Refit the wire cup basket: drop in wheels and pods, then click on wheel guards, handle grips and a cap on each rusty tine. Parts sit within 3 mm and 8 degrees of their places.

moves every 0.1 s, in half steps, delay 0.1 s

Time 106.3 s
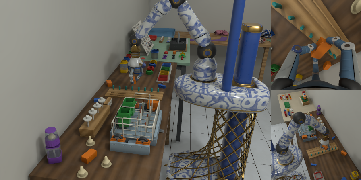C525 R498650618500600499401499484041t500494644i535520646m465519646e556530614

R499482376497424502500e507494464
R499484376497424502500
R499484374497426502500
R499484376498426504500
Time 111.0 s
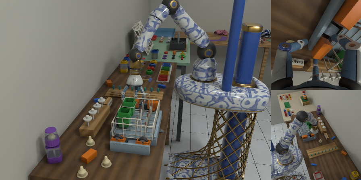C525 R497658562496598481481481404092t500457647i552530647m448529647e546537604

Rt500493500i500501500m500501500
Ri498499500m502499500
Ri497498500m503498500
Ri496498500m504498500
Ri496498500m504498500
Ri496497500m504498500
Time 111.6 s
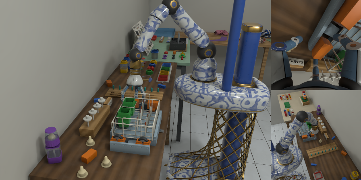C525 R497659562496598481481481404094t500450647i551529647m450529647e546537604

Ri496497500m504498500
Ri496497500m504498500
Ri496498500m504498500
R499494503t500501500
R501476506t500499500i499500500m501500500
R499460514500502500500
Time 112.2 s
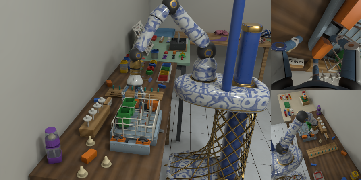C525 R497658562496598481481481404085t500450647i545525647m456526647e546537604

R490452538502510499500
R476454567503520498500
R465474591503530498500
R456492605505536497500
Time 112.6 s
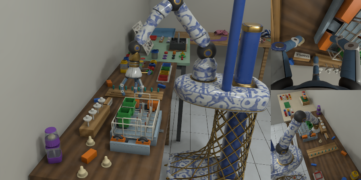C525 R495649571495598483473482405086t500450647i544526647m456526647e552532608

R450502614505538497500
R450506614506540499500
R451508613506540499500
R451508613506540499500
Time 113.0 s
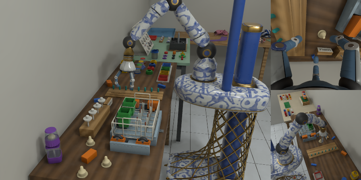C525 R483648598492599489444486418086t500450647i544526647m456526647e549535616

R451508613505540501500
R451508613506540503500
R451508613505538501500
R451508613504540502500
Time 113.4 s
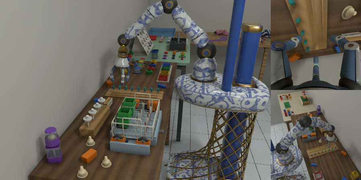C525 R473650623490599495422489438086t500450647i544526647m456526647e544541623

R450510611505540504500
R451512608505538504500
R455522590505532504500
R461532573503526505500
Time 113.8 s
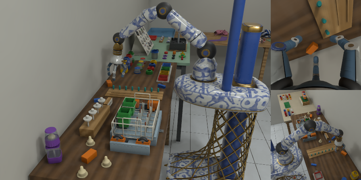C525 R462653647488599501408489463086t500450647i544526647m456526647e537551629

R474538540502514503500
R485536518
R493522504
hold
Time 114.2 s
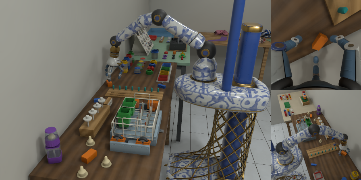C525 R457660655487599503405488471086t500450647i544526647m456526647e533558632

hold
hold
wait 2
R499502498
R493516499
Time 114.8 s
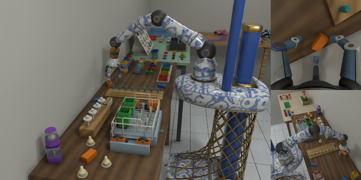C525 R457661655486599503405487471086t500450647i544526647m456526647e533558632

R488530502
R489536501
R496534500
R500522500
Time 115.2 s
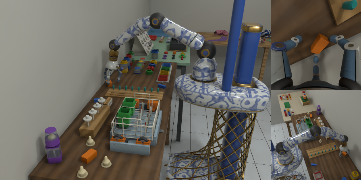C525 R455666655486599503405488471086t500450647i544526647m456526647e531562632

R500506500500500500500
R500500500
hold
Rt500503500i498499500m502498500
Rt500505500i496497500m504497500
hold
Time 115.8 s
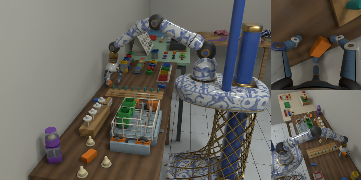C525 R455669655486599503405488471084t500451647i544525647m457525647e530564632

Rt500505500i496498500m504497500
Rt500505500i496498500m504497500
Rt500505500i496498500m504498500
Rt500505500i496498500m505498500
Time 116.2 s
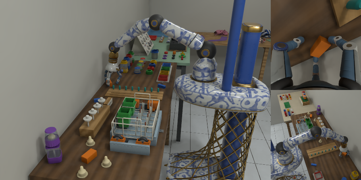C525 R455669655486599503405488471072t500457647i539522647m462522647e530564632

Rt500505500i496498500m505498500
Rt500505500i500500499m500501500
Rt500505500i500501500m500501500
Rt500505500
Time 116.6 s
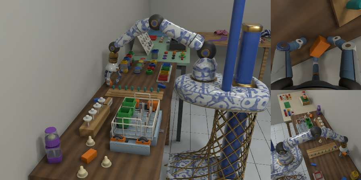C525 R455669655486599503405488471066t500463647i538521647m463521647e530564632

Rt500505500
Rt500505500
Rt500505500
Rt500505500
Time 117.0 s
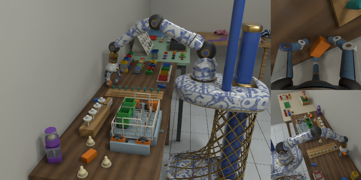C525 R455669655486599503405488471063t500469647i539522647m463521647e530564632

Rt500505500
Rt500505500
Rt500505500
Rt500505500
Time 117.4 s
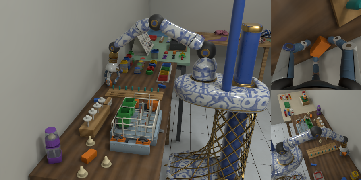C525 R455669655486599503405488471059t500475647i539522647m463521647e530564632

Rt500505500
Rt500505500
Rt500505500
Rt500505500
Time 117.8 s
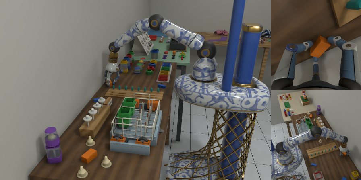C525 R455669655486599503405488471054t500482647i539522647m463521647e530564632

Rt500505500
Rt500505500
Rt500505500
Rt500505500
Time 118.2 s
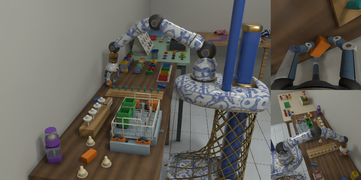C525 R455669655486599503405488471051t500488647i539522647m463522647e530564632

Rt500504498i493496499m507495499
Rt500512492i479487494m521487493
Rt500520486i467481487m533481486
Rt500522485i465481485m535482484
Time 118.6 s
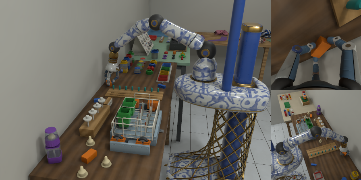C525 R455669655486599503405488471045t500492646i537521646m465520647e530564632

hold
Rt500520487
hold
Rt500519487
R500496500
R504480500
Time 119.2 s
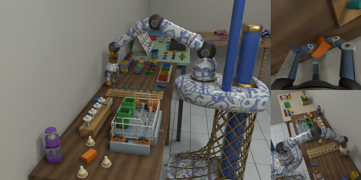C525 R455669655486599503405488471042t500494644i536520646m466519646e530564632

R510460497
R516442496t500519488i465483485m535483485
R519432496
R515440498
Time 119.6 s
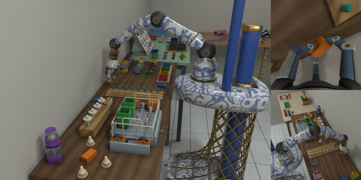C525 R458659654486599503405487471042t500494644i536520646m466519646e535555631

R511456499
R506476499
hold
Rt500518488i464483484m535484484
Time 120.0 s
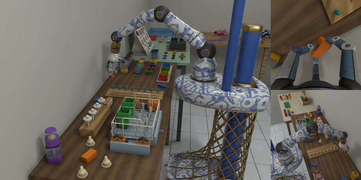C525 R460651654486599503405488471042t500494644i536520646m466519646e537551630

hold
hold
B500503500
B500510500
B499519500
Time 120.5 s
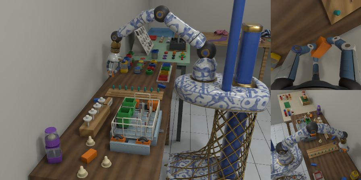C525 R460651654486599503405488471042t500494644i536520646m466519646e537551630

B499527500
B499533500
Rt500517489i464484484m536485484 B498539500
B498544500
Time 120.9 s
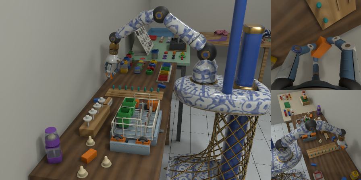C525 R458651643486599503405488471042t500494644i536520646m466519646e535551620

B498549500
B498551500
B498552500
B498552500
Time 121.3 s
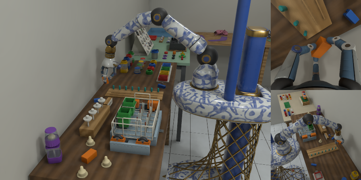C525 R453651620486599503405488471042t500494644i536520646m466520646e530551593

Rt500516490i463485483 B498552500
B498550500
B499547500
B499542500
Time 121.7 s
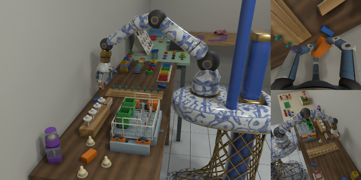C525 R449651600486599503405488471042t500494644i536520646m466520646e527551577

B499537500
B499532500
Rt500515491m537485483 B499524500
B499516500
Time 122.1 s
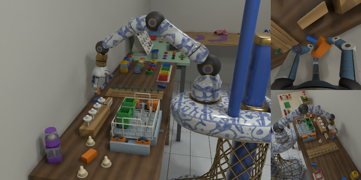C525 R446651584486599503405488471042t500494644i536520646m466520646e523551560

B499509500
hold
hold
hold
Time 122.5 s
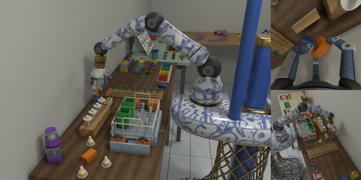C525 R445651579486599503405488471042t500494644i536520646m466520646e522551556

R502478496500502500500
R505456488500506500500
R512440468499518498500t500514492i462485483
R517434444498530497500
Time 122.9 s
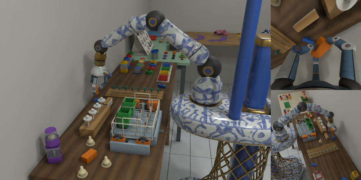C525 R446645578486599503404488475042t500494644i536520646m466520646e525547553

R528442415497546495500
R535454395497558495500
R538464384497562495500
R538468381497564495500
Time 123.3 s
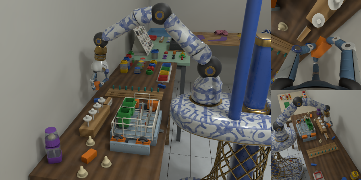C525 R452633559490599506401490511042t500494644i536520646m466519646e532537538

R539470383500566496500
R539472383500566496500t500513492m538485482
R539472383500564496500
R538472384501564497500
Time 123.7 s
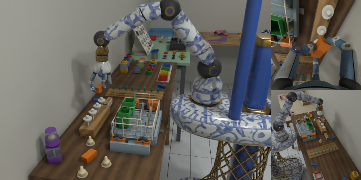C525 R459628536495600508415492551042t500493644i536520646m466519646e537533527

R539470383503566498500
R539470383503566498500
R537472387503564498500
R538472384506564499500
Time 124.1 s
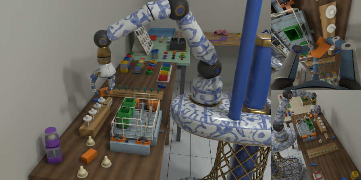C525 R468621511501599512448490585042t500493644i536520646m466519646e543531515

R539474383507564501500t500513494i462486483m538486483
R539482383507566501500
R535516395507560501500
R527556411505550501500
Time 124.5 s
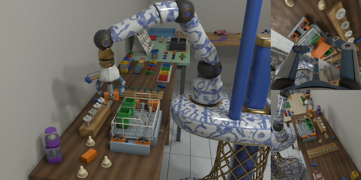C525 R477616482507599515499485599042t500493645i536520646m466519646e546535500

R518592446503530501500
R507612480500514500500
R501610497
R500596500
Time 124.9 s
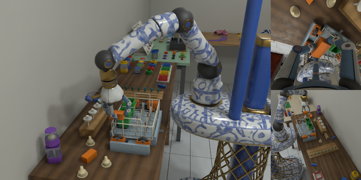C525 R480637472510598516519482597042t500493645i536520646m466519646e541543492

R501572502
R501548502
R501524502
hold
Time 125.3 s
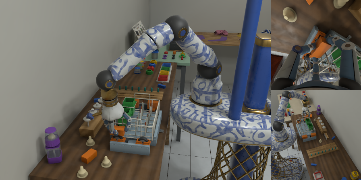C525 R480650472510598516519482597042t500493645i536520646m466519646e538547489

hold
hold
R500500500
Rt500512493i461487483
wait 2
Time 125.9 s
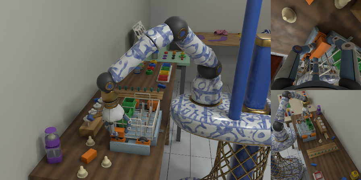C525 R480652472510598516519483597042t500493645i536520646m466519646e538547489

hold
Rt500511493i462487483m538487483
R499498498
hold
hold
